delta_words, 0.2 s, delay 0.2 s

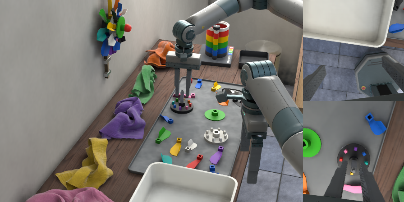R 122 975 1719, 0 100 0, -97 0 23, 29. L 258 821 1075, 0 100 0, 3 0 100, 128. Camera 1048, 0 51 86, 100 0 0

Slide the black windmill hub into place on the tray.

R down 2 close 29 L right 0 tipaway 0
